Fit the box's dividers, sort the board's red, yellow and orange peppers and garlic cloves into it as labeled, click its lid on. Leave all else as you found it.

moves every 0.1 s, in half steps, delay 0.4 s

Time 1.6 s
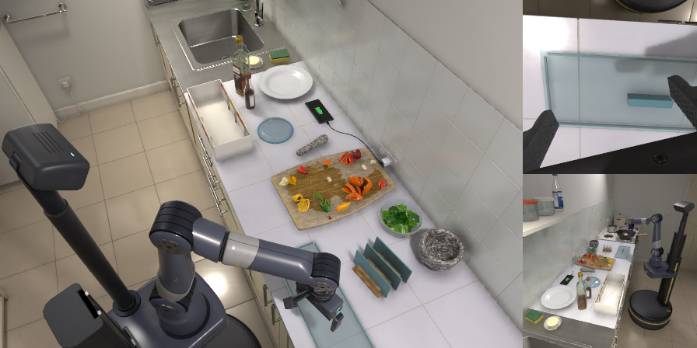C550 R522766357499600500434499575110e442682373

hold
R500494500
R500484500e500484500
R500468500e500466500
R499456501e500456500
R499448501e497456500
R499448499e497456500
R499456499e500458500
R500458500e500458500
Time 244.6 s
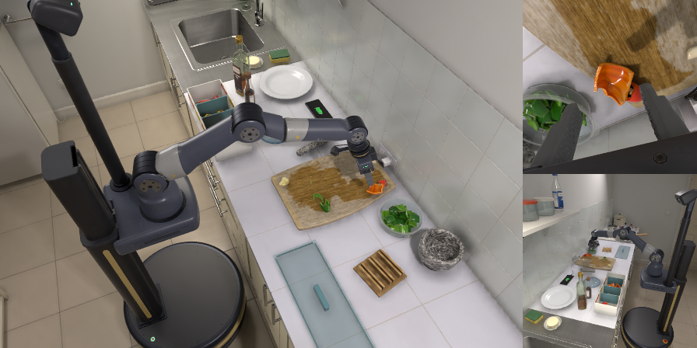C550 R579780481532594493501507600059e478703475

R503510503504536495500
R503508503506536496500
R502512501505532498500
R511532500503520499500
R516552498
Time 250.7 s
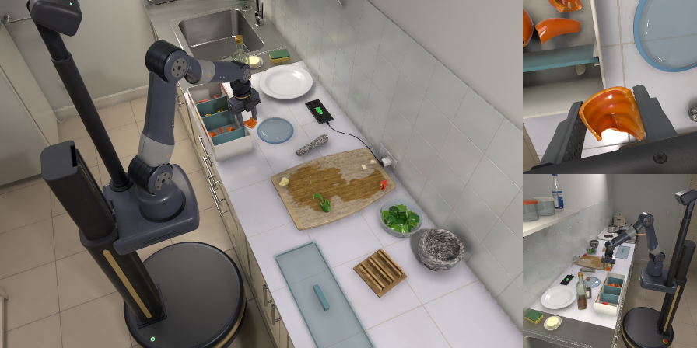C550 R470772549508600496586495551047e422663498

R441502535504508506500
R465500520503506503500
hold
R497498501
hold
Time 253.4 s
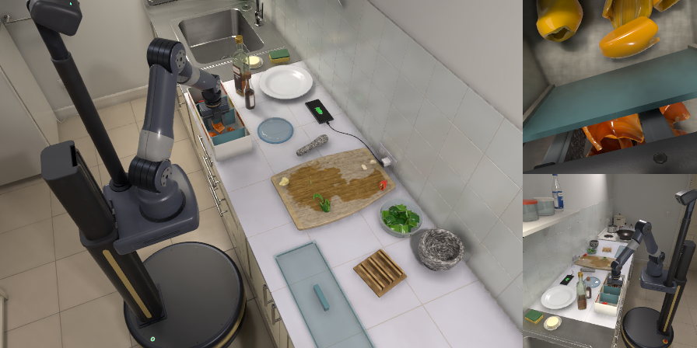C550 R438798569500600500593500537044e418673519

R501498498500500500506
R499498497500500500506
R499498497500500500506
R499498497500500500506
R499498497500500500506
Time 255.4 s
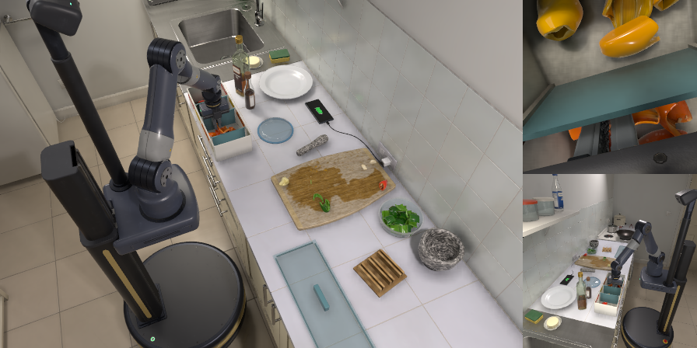C550 R438798569500600500593500537006e418673518

hold
hold
hold
hold
R501490498
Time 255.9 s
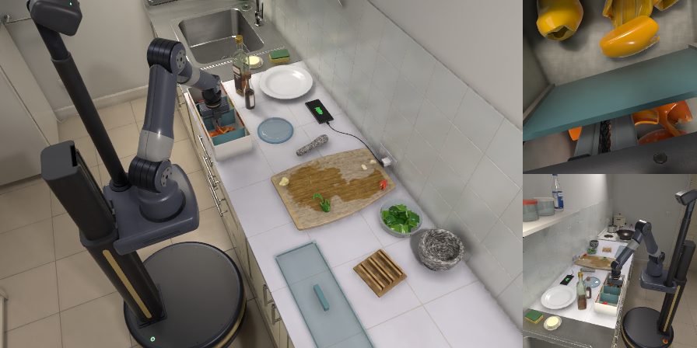C550 R438798569500600500593500537006e418673518

R501472498
R499450497
R499432497
R504418495501500498540
R516410489499498497540
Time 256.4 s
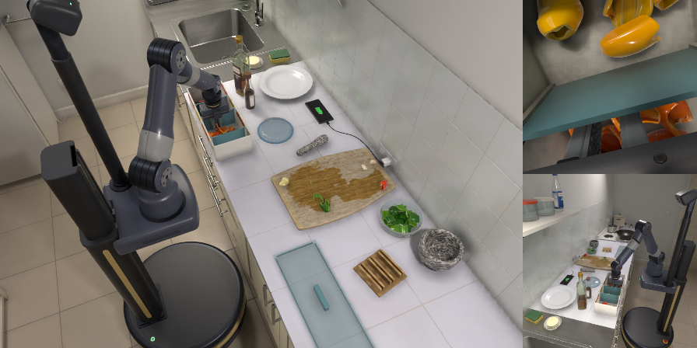C550 R438798569500600500593500537018e418673518

R536420479495494496540
R572444462493490490540
R600468448490486487535
R614482439489484484500
R620492437489484484500
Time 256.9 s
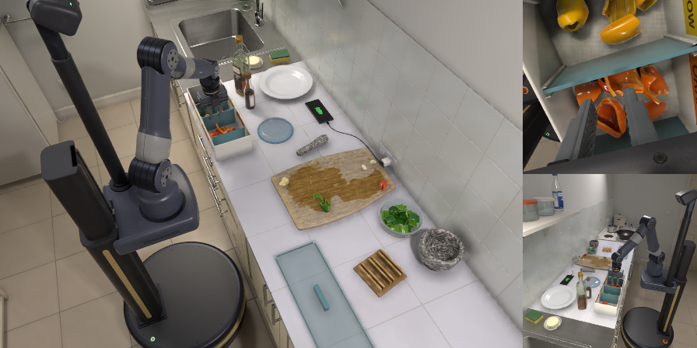C550 R439779568501600500593499538033e414665507

R622498436489484486500
R625502435487484485500
R625502435487484485500
R624502437489484486500
R622502436489486486500
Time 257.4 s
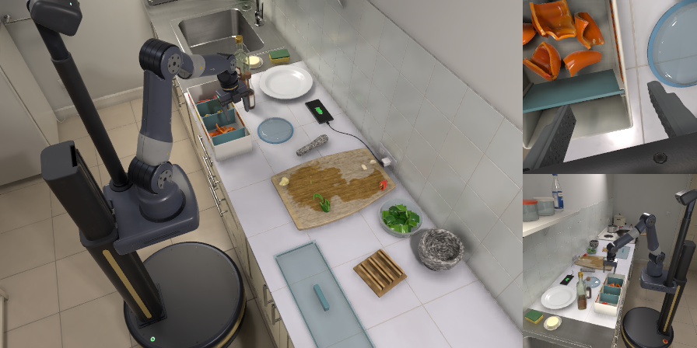C550 R465770555512599493587493549077e419663500

R621502435487486485500
R622502436487486485500
R624504437486486487500
R624502437486486487500
R622502436486486487500
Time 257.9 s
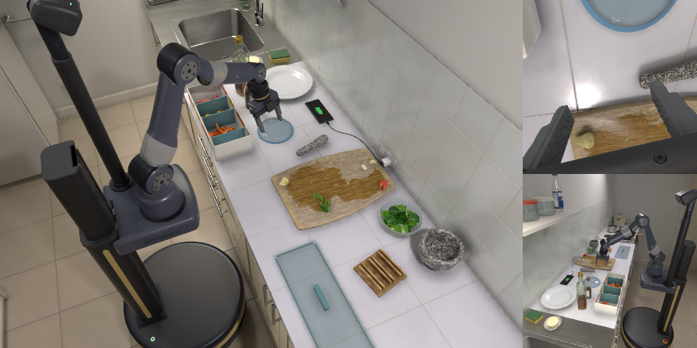C550 R498770538525596485578489562077e432667498

R622502436486486487500
R622504436484486486500
R622506438486486487500
R618506441485486489500
R610506444485488489500
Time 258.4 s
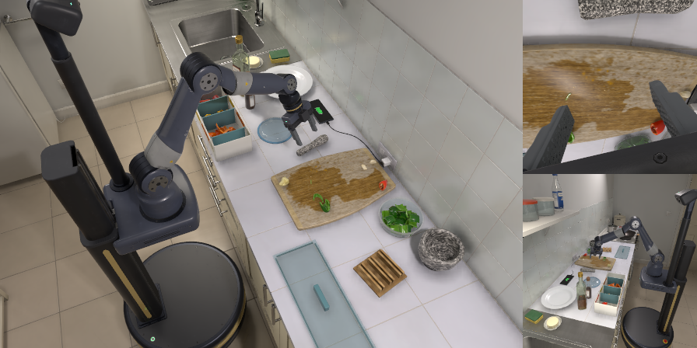C550 R531771522537590478568490573077e447675496

R593508454487490490500
R567506466491492491500
R542502479494494493500
R517500490497496497500
hold
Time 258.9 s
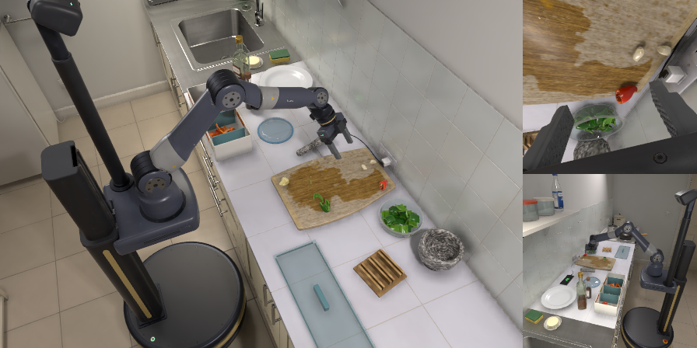C550 R564773505548583471558495581077e463688493

hold
hold
hold
hold
R497498501
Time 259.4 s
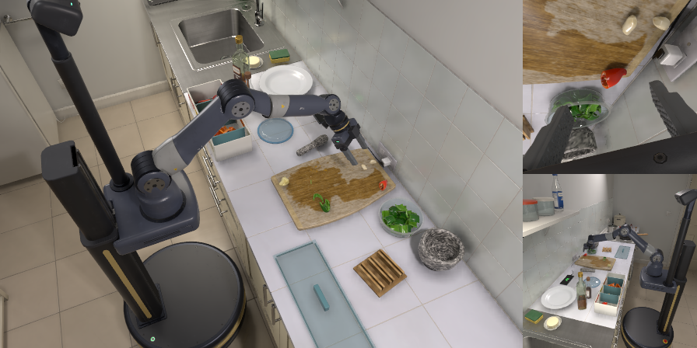C550 R574774500553579469554497584077e468694491

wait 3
R500500496497494501496
R503502493495486502500
R510504487494478504496
R514504484493470506496
R514506484491466505496
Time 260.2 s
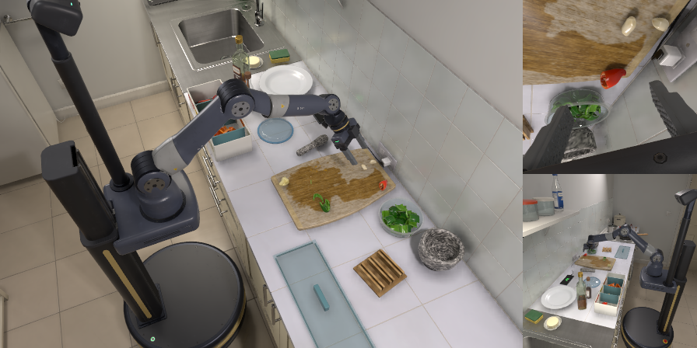C550 R574774501553579469554497584077e468694492

R514506484490466507496
R514508482490466507496
R514508482490464507496
R514508482490464507496
R514506484490466507496
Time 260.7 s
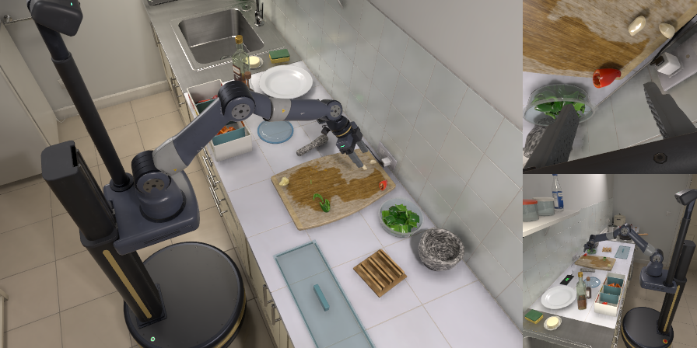C550 R577775497556579478531505595065e469694487

R514506482489464506496
R513506482489464504496
R512508483490464507496
R514508484490464507496
R514506484490466507496
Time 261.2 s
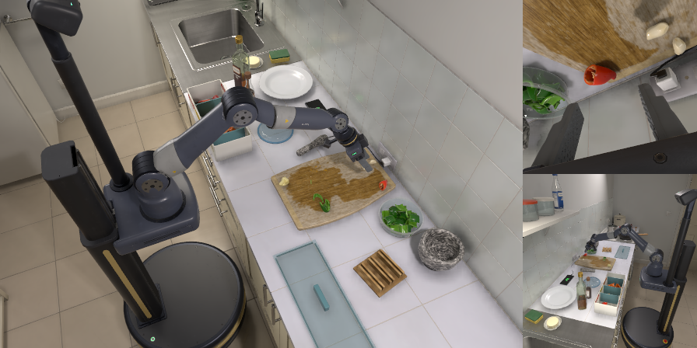C550 R581778493556582488501514599057e471695483

R512506483490466507496
R511508485491466505496
R510510487491466505495
R510512487491468505500
R513514490491472505500
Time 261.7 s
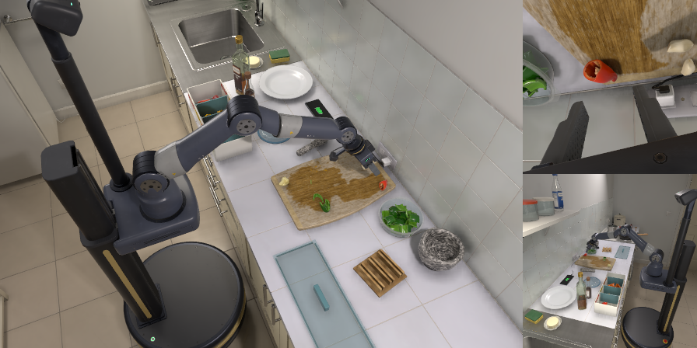C550 R585780489553585500464523591045e476700477

R522532495494484504500
R530550496
R527550499
R522538501
R516530503
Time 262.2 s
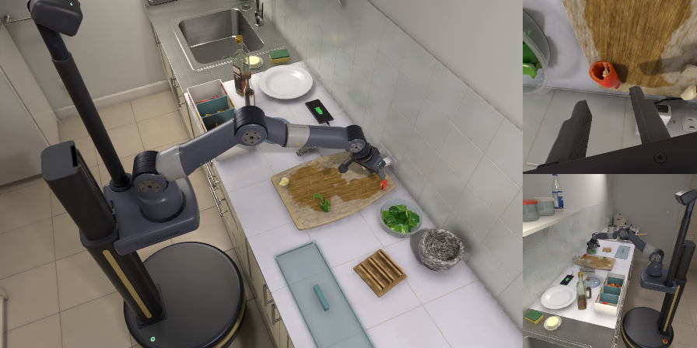C550 R589783486548587507440527576040e479706474

R514526502
R508514501
R502504501
hold
R498498499501500498496
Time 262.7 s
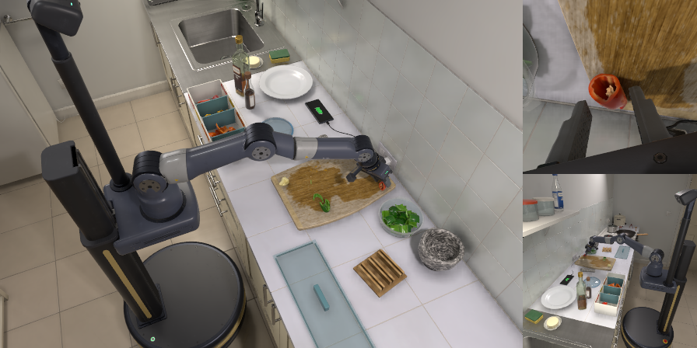C550 R595795486547588507439527574040e485723474

hold
R496498498500500500500
hold
R498498499
R498498499500500500496
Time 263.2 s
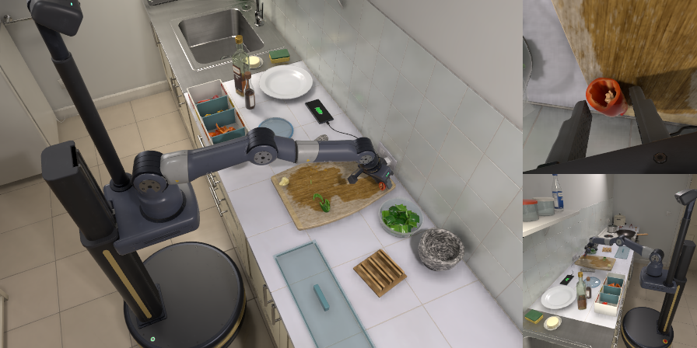C550 R597797486548587508439527575040e486726474

hold
R498498499500500500496
hold
R498498499500500500496
hold
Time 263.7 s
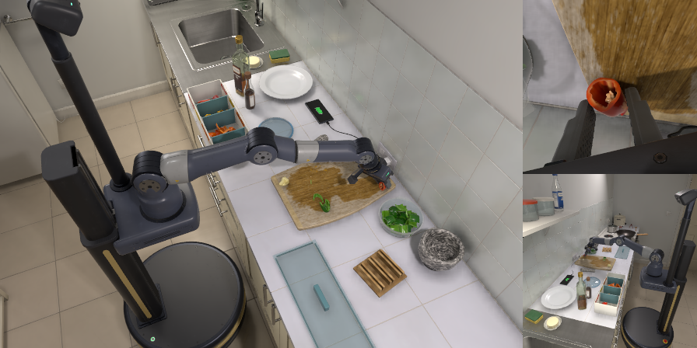C550 R597797486548588508439527575032e486727474

hold
R498498499500500500496
hold
R496496500500500500506
R492482499
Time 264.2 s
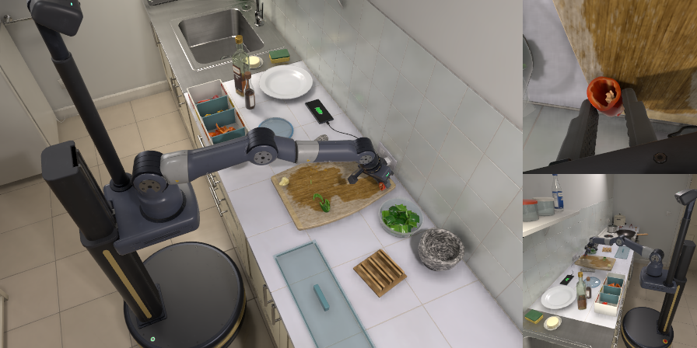C550 R597797486548588508439527574026e486727474

R487464499
R476448496
R461440494
R456430491500500500506
R455428493
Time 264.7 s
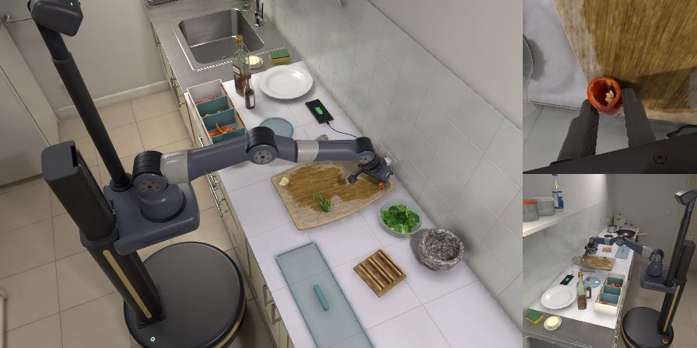C550 R596795486548588507439527574025e485723474

R463442495
R474458495
R486476496
hold
hold
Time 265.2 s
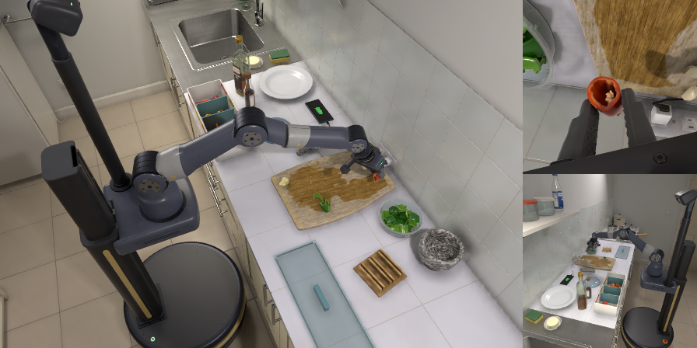C550 R587780484548587508439527575025e478703473

hold
R482498512500498500500
R463498525497494503500
R441496544492488503500
R426496559490484507500
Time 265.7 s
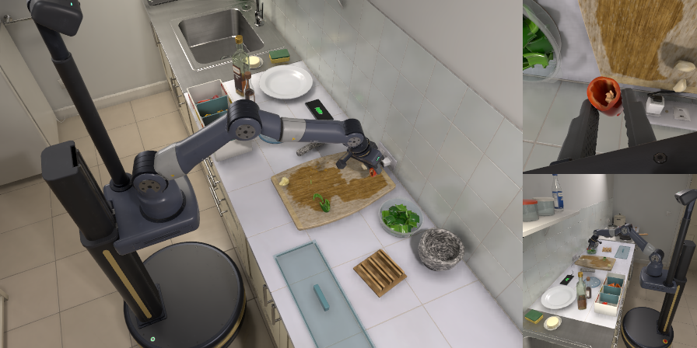C550 R584774484547588507439527574025e475698473

R410496570490482507500
R401498574490482507500
R397498579490480509500
R399496580490480509500
R400496578490480509500
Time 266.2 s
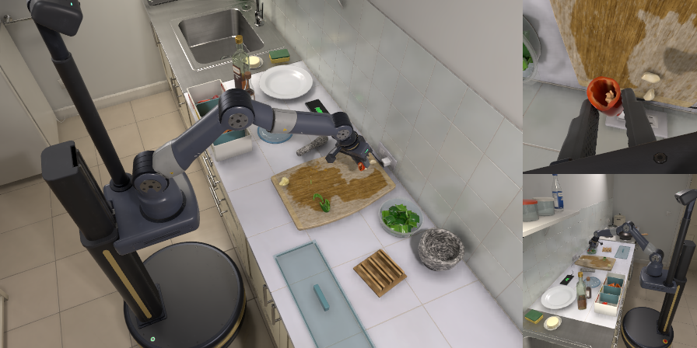C550 R573774493545589507433529568025e468689477

R401496576491478509500
R398498577491478509500
R398498577491480509500
R400498578491480509500
R401496576491480509500
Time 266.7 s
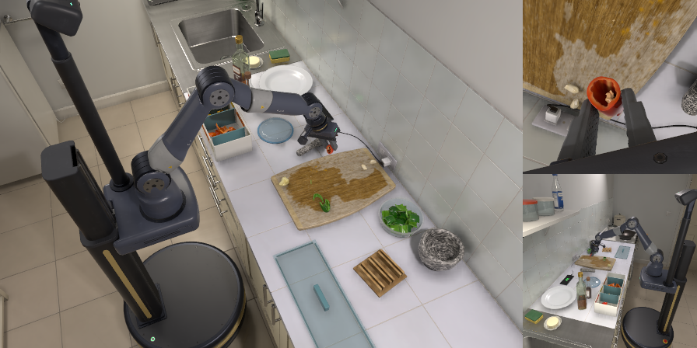C550 R547773514538592506420530552025e454677486

R400496578493478510500
R398498577494478508500
R399498575494478508500
R401496576494478508500
R401496576493478510500
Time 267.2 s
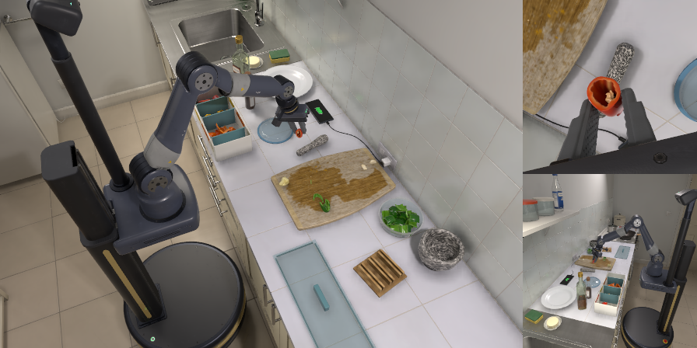C550 R517773538528596504408526530025e439670496

R400496578495480511500
R400496578496480509500
R400496578496478509500
R401498576496478509500
R403498575498478510500
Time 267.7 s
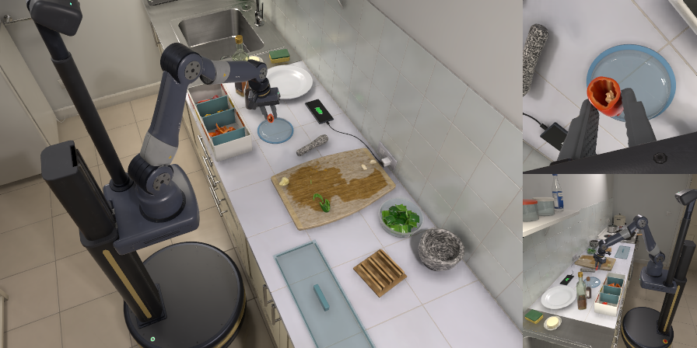C550 R492772557521598503403521511025e431668502

R401498576498476510500
R400498578498476510500
R401498574498478510500
R404500573498480510500
R410502570499480508500
